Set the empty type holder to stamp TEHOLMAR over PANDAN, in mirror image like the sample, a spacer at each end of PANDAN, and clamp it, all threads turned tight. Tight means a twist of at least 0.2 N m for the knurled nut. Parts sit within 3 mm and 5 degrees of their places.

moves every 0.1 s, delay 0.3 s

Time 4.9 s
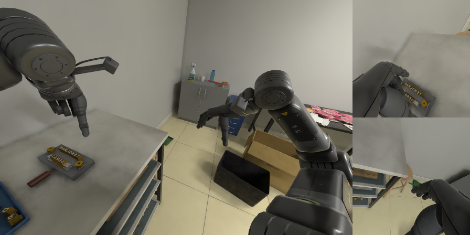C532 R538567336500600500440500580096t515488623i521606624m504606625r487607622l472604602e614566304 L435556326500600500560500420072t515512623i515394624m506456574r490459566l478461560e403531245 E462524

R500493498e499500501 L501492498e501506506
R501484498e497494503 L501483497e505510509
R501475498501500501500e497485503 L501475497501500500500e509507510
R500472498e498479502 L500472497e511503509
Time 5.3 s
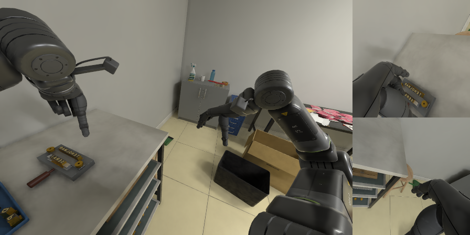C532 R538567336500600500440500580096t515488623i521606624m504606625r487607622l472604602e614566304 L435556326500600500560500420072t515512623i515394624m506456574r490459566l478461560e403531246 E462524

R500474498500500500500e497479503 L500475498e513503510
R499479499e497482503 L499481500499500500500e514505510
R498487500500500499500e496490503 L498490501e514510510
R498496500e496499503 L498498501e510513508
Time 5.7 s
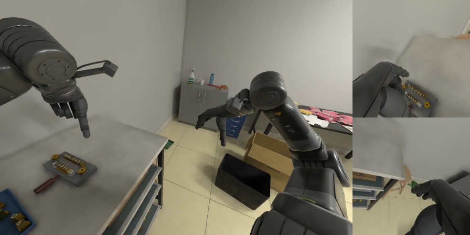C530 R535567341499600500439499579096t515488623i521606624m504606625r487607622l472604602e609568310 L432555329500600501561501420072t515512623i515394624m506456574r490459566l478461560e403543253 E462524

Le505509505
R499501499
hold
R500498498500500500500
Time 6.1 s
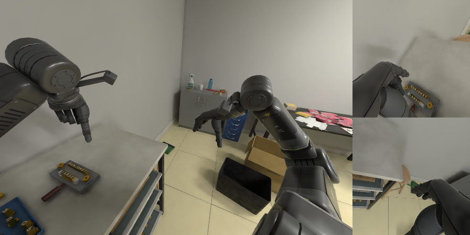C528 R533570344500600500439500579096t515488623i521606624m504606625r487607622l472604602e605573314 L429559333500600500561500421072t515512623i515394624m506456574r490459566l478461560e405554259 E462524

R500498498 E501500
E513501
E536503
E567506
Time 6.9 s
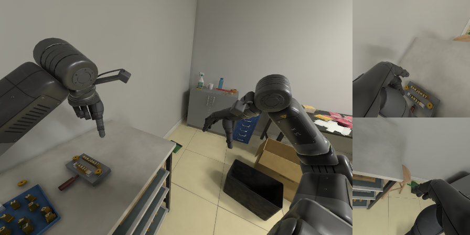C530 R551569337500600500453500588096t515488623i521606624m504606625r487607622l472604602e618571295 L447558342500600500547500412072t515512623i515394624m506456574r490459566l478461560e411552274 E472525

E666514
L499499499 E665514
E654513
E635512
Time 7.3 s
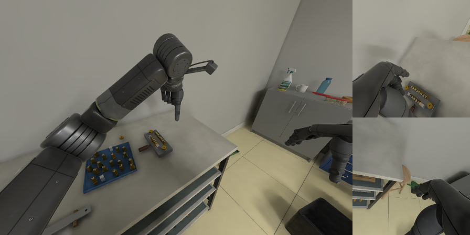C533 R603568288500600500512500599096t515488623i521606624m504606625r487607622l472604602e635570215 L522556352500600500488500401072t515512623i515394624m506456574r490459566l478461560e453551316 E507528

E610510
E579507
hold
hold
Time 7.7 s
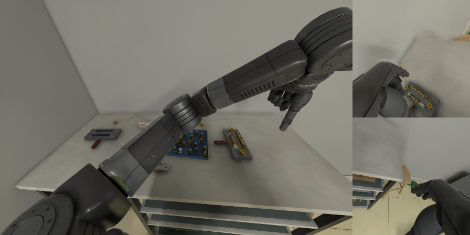C535 R617567207500600500573500569096t515488623i521606624m504606625r487607622l472604602e595569132 L595556309500600500427500431072t515512623i515394624m506456574r490459566l478461560e520550326 E546531

hold
hold
hold
hold
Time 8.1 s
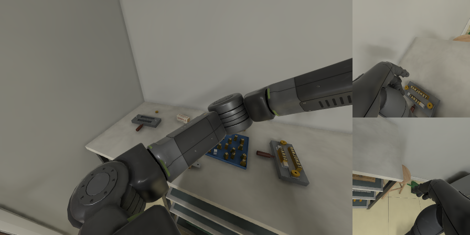C535 R612567190500600500582500557096t515488623i521606624m504606625r487607622l472604602e579569118 L606556293500600500418500443072t515512623i515394624m506456574r490459566l478461560e534550321 E555532

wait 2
L498499503
L498500508501501500500
L497501516502502501500e492498510
L495502524503503501500e487496516
L492503532503504501500e483495521
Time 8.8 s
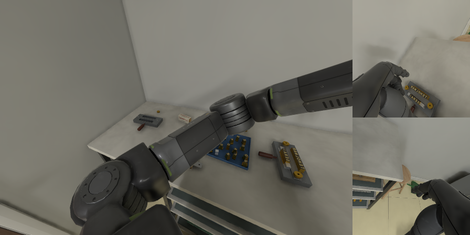C535 R612567189500600500583500556096t515488623i521606624m504606625r487607622l472604602e578569118 L606556294500600501417500444072t515512623i515394624m506456574r490459566l478461560e534550322 E556532

L490505539504505501500e478495525
L487506546504505502500e471493529
L483507552505506502500e466493531
L478510556504506503500e459495533
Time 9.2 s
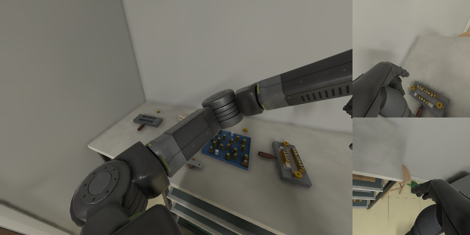C535 R612567189500600500583500556096t515488623i521606624m504606625r487607622l472604602e578569118 L604558308498600506414501449072t515512623i515394624m506456574r490459566l478461560e528549330 E556532

L472513559504507504500e456496532
L467514562503506504500e450496531
L462516561502506503500e444496529
L458518560500506503500e440499526
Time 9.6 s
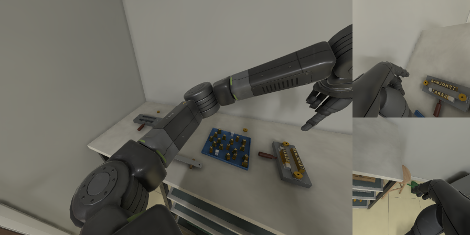C535 R612567189500600500583500556096t515488623i521606624m504606625r487607622l472604602e578570118 L597562327495599512410500456072t515512623i515394624m506456574r490459566l478461560e512547343 E556532

L454520556499506502500e440500521
L451522552497505502500e440501516
L448521548497504501500e437503512
L448523542496503500500e439505507
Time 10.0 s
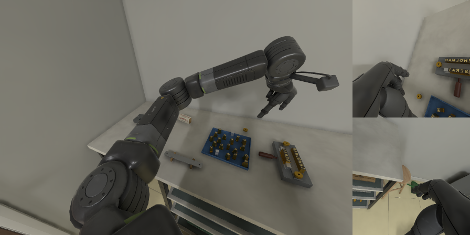C535 R612567189500600500583500556096t515488623i521606624m504606625r487607622l472604602e579570118 L581569350492599513407497464072t515512623i515394624m506456574r490459566l478461560e490546353 E556532

L450523536495502498500e443507504
L453519530495502497500e446507499
L456521524495501497500e453509498
L462516519496501496500e459508495
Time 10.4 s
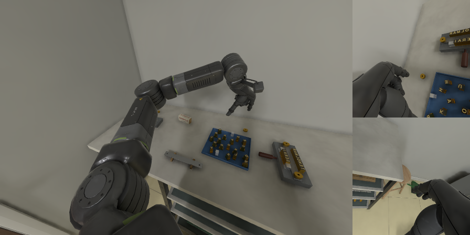C535 R613567189500600500583500556096t515488623i521606624m504606625r487607622l472604602e579570118 L560580369493599508405496468072t515512623i515394624m506456574r490459566l478461560e466548356 E556532

L467517515496500497500e465508495
L473513511497500497500e472507494
L480509507498500498500e479505495
L486506504498500498500
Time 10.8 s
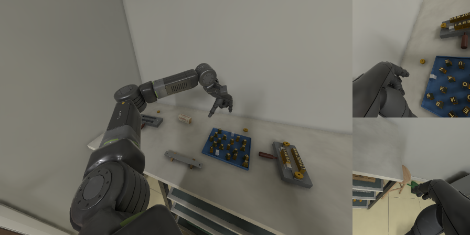C535 R613567189500600500583500556096t515488623i521606624m504606625r487607622l472604602e579570118 L546586376497600503405498470072t515512623i515394624m506456574r490459566l478461560e449551355 E556532

L493503502
L498501501
hold
hold
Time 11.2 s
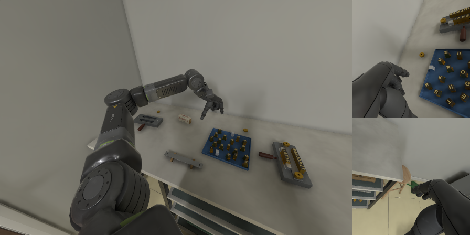C535 R613567189500600500583500556096t515488623i521606624m504606625r487607622l472604602e579570118 L541589378500600500405500470072t515512623i515394624m506456574r490459566l478461560e443553353 E556532

hold
B502498500
B508489502
B515479503
B519473504
B516478503
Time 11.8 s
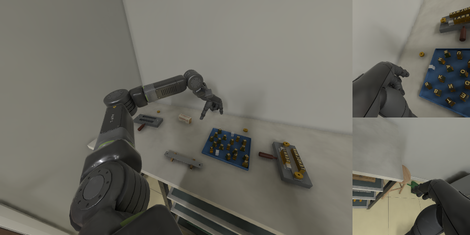C535 R613567189500600500583500556096t515488623i521606624m504606625r487607622l472604602e581570117 L541589378500600500405500470072t515512623i515394624m506456574r490459566l478461560e444553352 E556532

hold
hold
hold
hold
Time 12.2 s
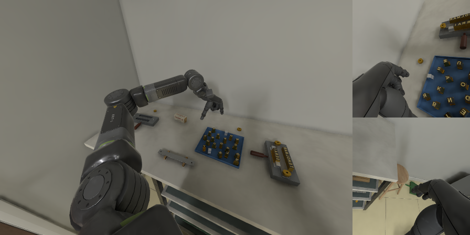C535 R612568189499600500583501556096t515488623i521606624m504606625r487607622l472604602e577570119 L540589378499600500405499470072t515512623i515394624m506456574r490459566l478461560e441553354 E555532

hold
hold
hold
hold
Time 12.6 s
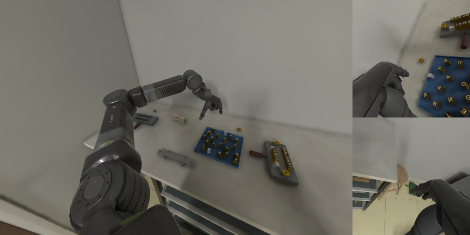C536 R613566189500600500583500556096t515488623i521606624m504606625r487607622l472604602e580570117 L541590378500600500405500469072t515512623i515394624m506456574r490459566l478461560e444553353 E556532

hold
L501499501500503500500t500499500i500501500
L504499502500507500500t500494502i500506502
L510499504500516500500t500488501i500511501
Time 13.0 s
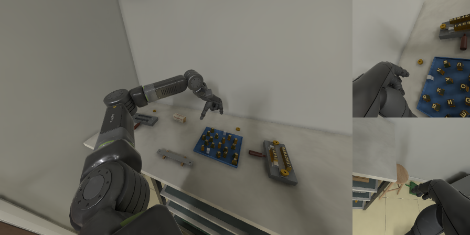C535 R613567189500600500583500556096t515488623i521606624m504606625r487607622l472604602e579570118 L540589378500600500405500470072t515512623i515394624m506456574r490459566l478461560e442553353 E555532

L515499507500525500500t500485501i500515501
L520499510500533500500i500512500
L522499511500537500500t500490500i500511500
L521499511500536499500t500488500i500512500
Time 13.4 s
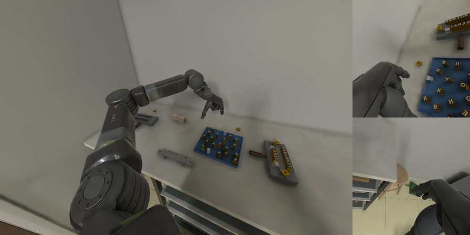C535 R613567189500600500583500556096t515488623i521606624m504606625r487607622l472604602e579570118 L544589380500600500401500489054t515501625i516407626m506456574r490459566l478461560e448553355 E556532

L518499509500532499500t500487500i500511500
L512499506500522500500t500490500i500512500
L507498503501514500500t500491500i500512500
L502498501t500492500i500512500e509496500
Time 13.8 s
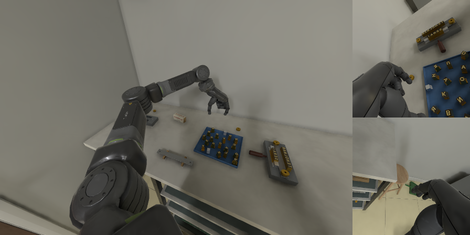C535 R613567189500600500583500556096t515488623i521606624m504606625r487607622l472604602e579570118 L551589383500600499405500530036t515489625i516419626m506456574r490459566l478461560e465553357 E556532

L500499500t500490500i500506500
L499499500500500500500t500498499i500504499
Lt501486496i502515495m500500498r500500498l500500498
Lt500497500i500501500m500500501r500501500l501500500
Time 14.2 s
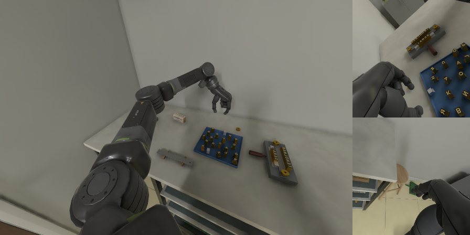C535 R613567189500600500583500556096t515488623i521606624m504606625r487607622l472604602e579570118 L554589384500600500411500547018t515478625i516434626m506456574r490459566l478461560e471552357 E556532

L498500499500501500500t500492499i500506499m500500499r500500499l501500499
L495500497500503500500t501485496i501512496m500500497r500500497l500499498
L488504494500508500500t500501500i499498500m500500501r499500500l500500501
L480511488500514500500t499507502i498491502m500500502r500500501
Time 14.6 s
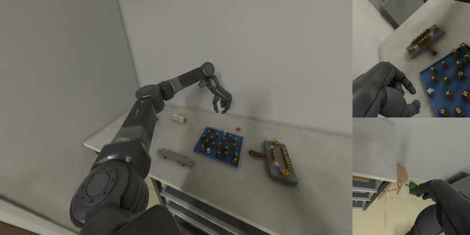C535 R613567189500600500583500556096t515488623i521606624m504606625r487607622l472604602e579570118 L554589384500600500412500547005t516469623i516441624m506457574r490460566l479461559e471552357 E556532

L472521483500521500500i498488503m500500502r500500502l500500502
L465530480500525500500
L464536479500526500500t500501500
L467537480499524500500e481511499
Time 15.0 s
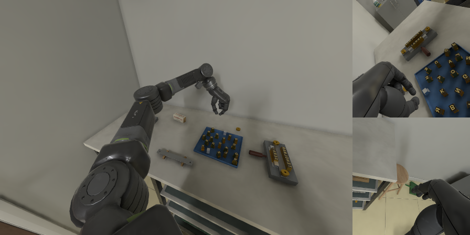C535 R613567189500600500583500556096t515488623i521606624m504606625r487607622l472604602e579570118 L548592381500600500419500558006t515468624i516439624m506456574r490460566l479461560e466555357 E556532

L475530484499519500500e487507499
L483520490499513500500
L492510495500507500500
L497504498
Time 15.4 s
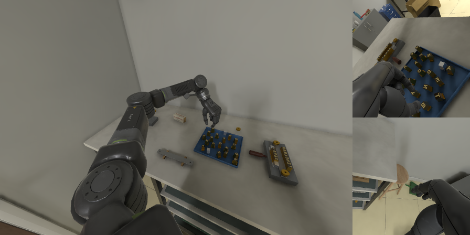C535 R612567189500600500583500556096t515488623i521606624m504606625r487607622l472604602e579570118 L535606373500600500443500582009t515470624i515436625m506456574r490460566l478461560e458559357 E556532

hold
hold
L499504499
L499508499
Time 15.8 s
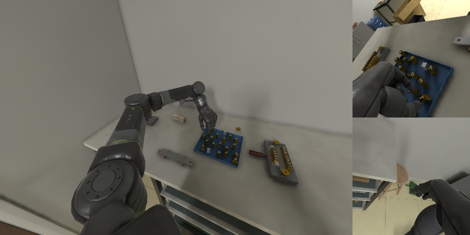C535 R612567189500600500583500556096t515488623i521606624m504606625r487607622l472604602e579570118 L532610371500600500450500587009t515470624i515436625m506456574r490460566l478461560e457560356 E556532

L498511498
L498511498
L499512499
L499512500
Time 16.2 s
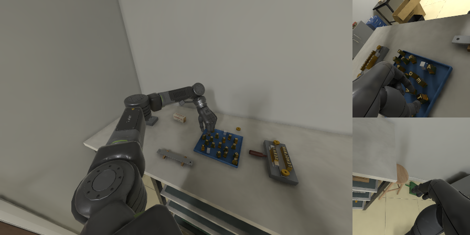C535 R612567189500600500583500556096t515488623i521606624m504606625r487607622l472604602e579570118 L531613371500600500450500587009t515470624i515436625m506456574r490460566l478461560e457561356 E556532

L500509500
L500506499
hold
hold
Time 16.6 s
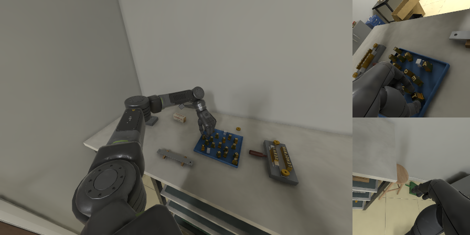C535 R612567189500600500583500556096t515488623i521606624m504606625r487607622l472604602e579570118 L531617371500600500450500587009t515470624i515436625m506456574r490460566l478461560e456562356 E556532

L500499500
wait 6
Lt500496500i500504500
hold
Lt500496500
Lt500496500i500504500
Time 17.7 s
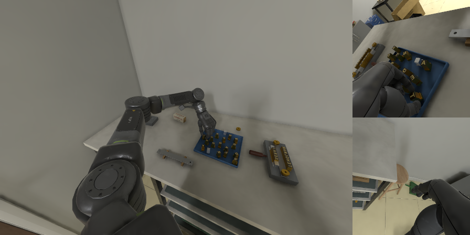C535 R612567189500600500583500556096t515488623i521606624m504606625r487607622l472604602e579570118 L531618371500600500450500587008t515470624i515437625m506456574r490460566l478461560e456563356 E556532

Lt500501500i500502500
Lt501496499i501504499l500500499
L500499500t501491497i502509497m500500497r500500497l500500497
Lt501486495i502512495l501500497
Lm500500497r500500497
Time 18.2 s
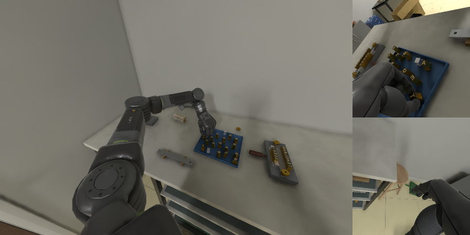C535 R612567189500600500583500556096t515488623i521606624m504606625r487607622l472604602e579570118 L531618371500600500450500587004t515467624i516440625m506457574r490460566l478461560e456563356 E556532

L500497500t501487496i502513496m500500497r500500497l501499498
L500497500500498501500i502513496m500500497l501499498
L500497500500496500500m500500497r500500497l500500498
L500498499500490500500m500500497r500500497l500500498
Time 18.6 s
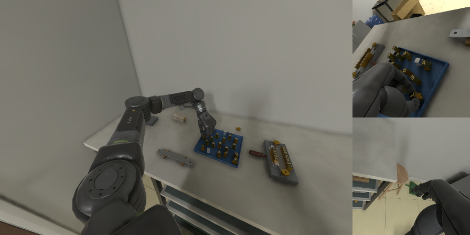C535 R612567189500600500583500556096t515488623i521606624m504606625r487607622l472604602e579570118 L531618371500600500450500587002t515465624i516441625m506456570r490460562l479460556e456563356 E556532

L499498499500482500500
L499499500500474500500t502487496m500500497r500499497l500499498
L499499500500468500500
L500499500500464500500m500500497l500499498e468494491
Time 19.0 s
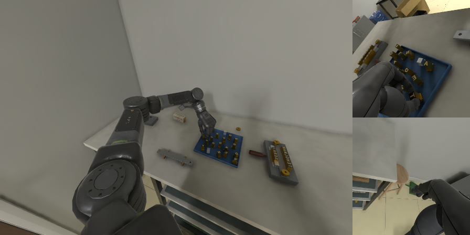C535 R612567189500600500583500556096t515488623i521606624m504606625r487607622l472604602e579570118 L531617371500600500439500579002t515465624i516442625m506456567r490460559l479460554e453562356 E556532

L500499500500463500500
L500499500500463500500m500499498r499499499l500499499
L500499499500463500500
L501498499500465499500
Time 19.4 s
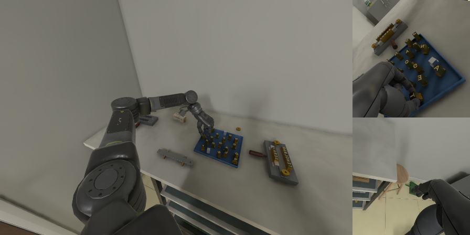C535 R613567189500600500583500556096t515488623i521606624m504606625r487607622l472604602e579570118 L531618371499600500410500544002t515465624i516442625m506456564r490459557l478459552e442561353 E556532

L501498499500469499500r500498499
L500499500500475500500
L500500500500484500500
L500501501500491500500
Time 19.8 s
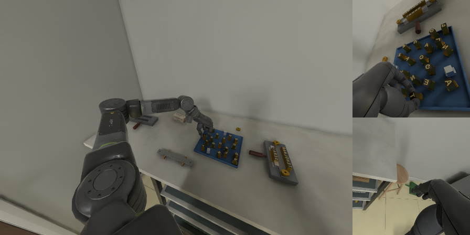C535 R613567189500600500583500556096t515488623i521606624m504606625r487607622l472604602e579570118 L531617371500600500400500498002t515465624i516442625m506455563r490458556l478458551e434560350 E556532

L501502500
hold
hold
L500500500
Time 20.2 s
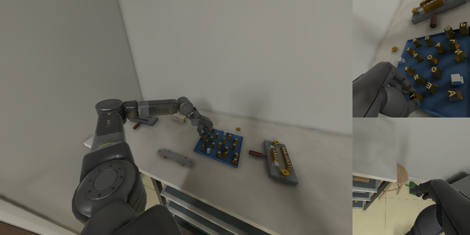C535 R613567189500600500583500556096t515488623i521606624m504606625r487607622l472604602e579570118 L531618371500600500402500482002t515465624i516442625m506455563r490457556l478458551e432560349 E556532

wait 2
Lt501490497i501510497
L500500500t500497499i500503499
Lt500501500i500499500
L500498500t500501500i500499500
L500492500t500502500i500498500
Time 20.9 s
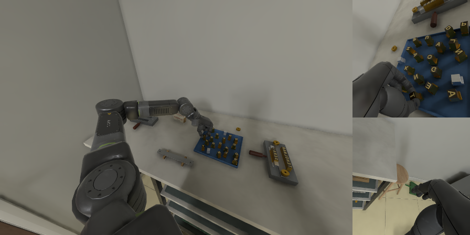C535 R613567189500600500583500556096t515488623i521606624m504606625r487607622l472604602e579570118 L531618371500600500402500482002t515465624i516441625m506455563r490457556l478458551e433560349 E556532

L501485500t500502500i500498500
L501480500t500502500
L500480500i499498500m500500502r500501501l500501501
L500484500t500501500r500501502l500500503
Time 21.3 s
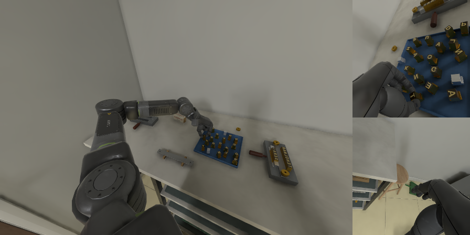C535 R613567189500600500583500556096t515488623i521606624m504606625r487607622l472604602e579570118 L531617371500600500402500482006t515468624i516439625m506455563r490457556l478458551e432560349 E556532

L500488500t500501500m500501507r500502506l500501504
Li500499500m500501504r500501504l501503504
Lm500501507r500501506l501502505
Lm500500505r500501505
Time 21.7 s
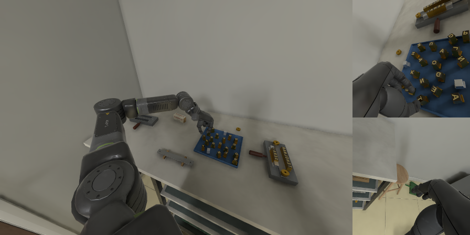C535 R613567189500600500583500556096t515488623i521606624m504606625r487607622l472604602e579570118 L531610371500600500402500482009t515469624i515437626m507455564r490458557l478458553e432560349 E556532

Lm500500505
Ll500500502
Lr500500501
hold
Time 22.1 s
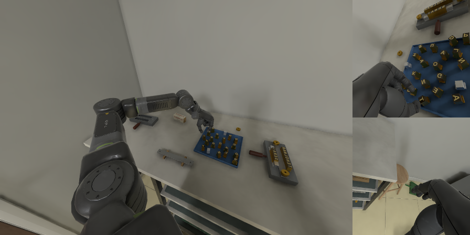C535 R613567189500600500583500556096t515488623i521606624m504606625r487607622l472604602e579570118 L531609371500600500402500483009t515470624i515436626m507457572r490460564l479461558e432560349 E556532

L501499500
Le501496501
hold
Re500500500 Le501493500
hold
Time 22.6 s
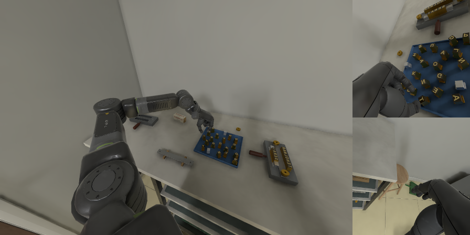C535 R613567189500600500583500556096t515488623i521606624m504606625r487607622l472604602e579570118 L531609371500600500402500483009t515470624i515436626m507456574r490460566l478461560e432559349 E555532

Re501500500 Le501493500
hold
Re501500500 Le501493500
L500500500
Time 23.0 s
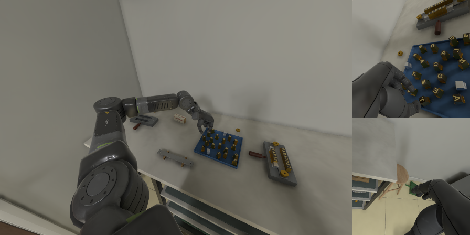C535 R613568189500600500583500556096t515488623i521606624m504606625r487607622l472604602e579571118 L532610371500600500402500483009t515470624i515436626m507456574r490460566l478461560e433558349 E556532

Re501500500 Le501492500
hold
Le501494499
hold
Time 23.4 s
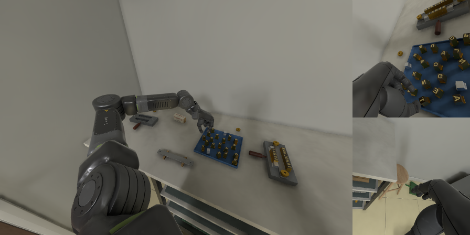C535 R613567189500600500583500556096t515488623i521606624m504606625r487607622l472604602e579570118 L531609371500600500402500483009t515470624i515436626m507456574r490460566l478461560e433555349 E556532

hold
hold
hold
L500499500500503500500
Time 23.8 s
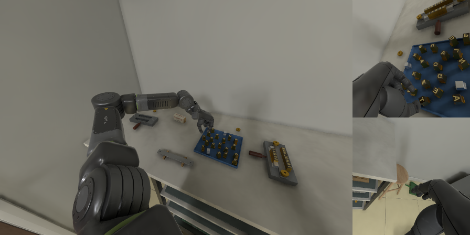C535 R613567189500600500583500556096t515488623i521606624m504606625r487607622l472604602e579570118 L531609371500600500402500483009t515470624i515436626m507456574r490460566l478461560e433554349 E556532

L501499500500507500500
L501499500500515500500
L501499501500524500500e510499505
L501499501500532500500
L502499501500536500500e521498509
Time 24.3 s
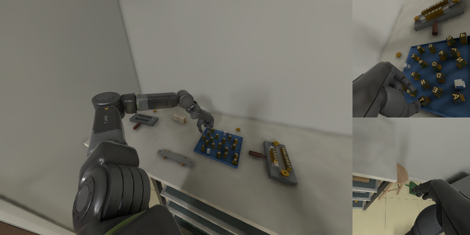C535 R613567189500600500583500556096t515488623i521606624m504606625r487607622l472604602e579570118 L532609371500600500400500492009t515470624i515436626m507456574r490460566l478461560e434553350 E556532

L502499500500539500500
L502500500500540500500
L502499500500541500500
L502500500500540500500
